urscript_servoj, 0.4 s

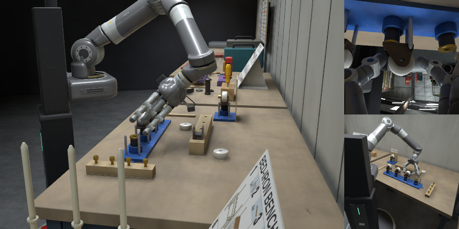R joints 26 52 -47 97 -22 95 15, 178 -400 106, -62 35 -70, -49 -87 0, 56, tips 0 -41 175, 30 108 170, 0 39 178, -30 112 167. Torso joints 767. Base. Camera -207 -1558 443, 37 89 -26, 92 -39 -1
servoj([0.4548, 0.9102, -0.8238, 1.6980, -0.3844, 1.6664, 0.2688])
rq_move(161)
set_thumb([0.000, -0.041, 0.175])
set_index([0.030, 0.108, 0.170])
set_middle([0.000, 0.039, 0.178])
set_ring([-0.030, 0.112, 0.167])
set_torso([0.767])
set_base([0.000, 0.000, 0.0000])

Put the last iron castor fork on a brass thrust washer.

servoj([0.4412, 0.8634, -0.8466, 1.6928, -0.4380, 1.7264, 0.2370])
rq_move(158)
set_thumb([0.000, -0.041, 0.176])
set_index([0.030, 0.121, 0.161])
set_ring([-0.030, 0.124, 0.157])
set_base([0.000, 0.000, 0.0004])
